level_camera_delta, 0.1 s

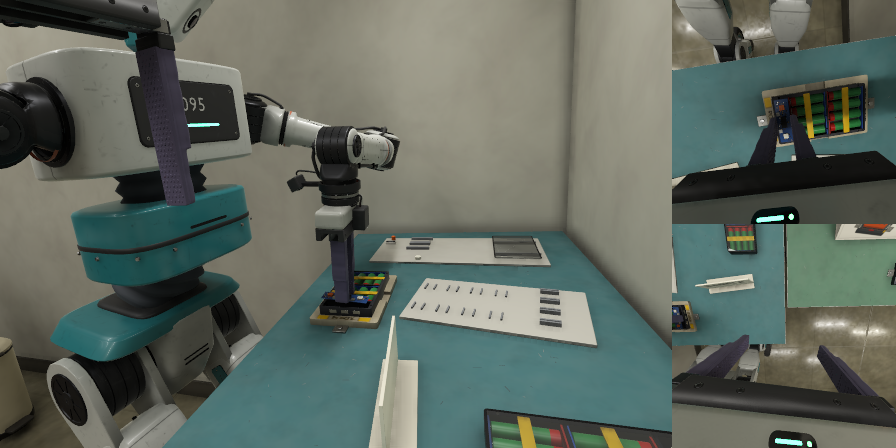R -166 31 247, 0 100 0, -46 0 -89, 128. L -12 275 634, -5 100 7, 32 -5 95, 24. Base. Camera 329, -2 23 97, 99 10 0

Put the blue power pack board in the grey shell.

L500506500500499499496 B500500500
